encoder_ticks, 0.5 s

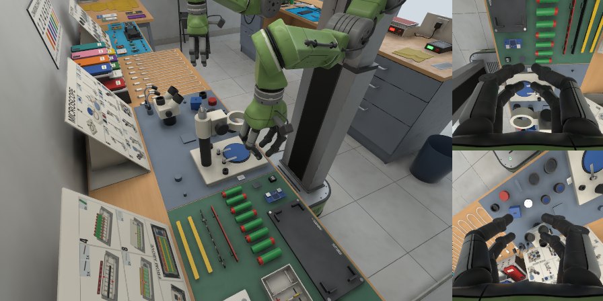R joints -9 -24 71 71 113 157 60, 445 -135 252, 1 1 -100, 48 88 2, 45, tips 19 -31 146, 18 30 146, -18 31 146, -18 -31 147. L joints 18 -20 69 57 130 135 -72, 460 320 198, 0 0 -100, 100 -7 0, 10, tips 19 13 146, 18 -13 146, -18 -13 146, -18 13 147. Torso joints 838. Base. Camera 724 672 614, -31 -65 -70, -90 43 0
1942,1771,2850,2853,3329,3839,2729,45,19,-31,146,18,30,146,-18,31,146,-18,-31,147,2253,1825,2833,2692,3527,3579,1227,10,19,13,146,18,-13,146,-18,-13,146,-18,13,147,838,0,0,2048

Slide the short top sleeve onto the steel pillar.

2127,1773,2654,2979,3452,3685,2777,46,19,-31,146,18,31,146,-18,31,146,-18,-32,146,2253,1825,2832,2692,3527,3579,1227,10,19,13,146,18,-13,146,-18,-13,147,-18,13,146,838,0,0,2048
